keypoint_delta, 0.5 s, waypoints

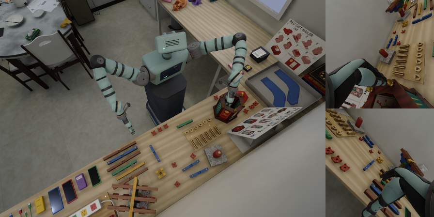R -278 1098 402, 0 100 1, 50 1 -86, 81, tips 13 -10 103, 18 89 104, 3 90 105. L 401 1033 538, 0 100 0, 7 0 100, 0, tips 12 -36 105, 18 -42 105, 4 -40 105. Base. Camera 2052, -4 90 44, 100 4 0

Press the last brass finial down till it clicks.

R499499501501501500501501500 L562500467499501499499501499t501499499i499500500m500498500 B500500500
